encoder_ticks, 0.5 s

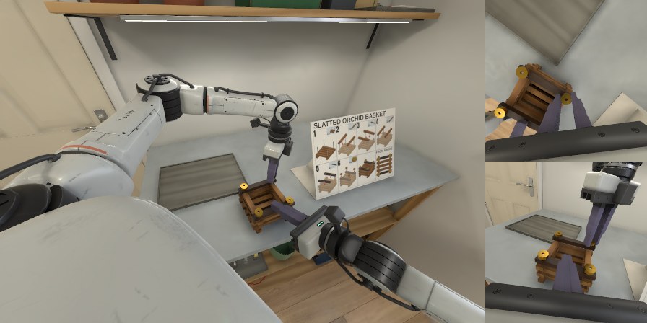R joints 70 22 -98 104 -140 16 -151, 417 184 99, 19 89 -41, 98 -21 0, 0. L joints 98 45 -104 88 96 -82 149, 514 267 99, 0 0 -100, 96 29 0, 23. Torso joints 398. Base. Head 43 40. Camera 132 58 527, 56 52 -64, 68 -73 0
2840,2295,928,3228,460,2227,331,0,3158,2565,867,3051,3136,1113,3739,23,398,0,0,2048,2537,2504

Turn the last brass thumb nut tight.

2849,2294,924,3231,467,2234,333,0,3170,2567,860,3058,3140,1115,3072,0,394,0,0,2048,2537,2504
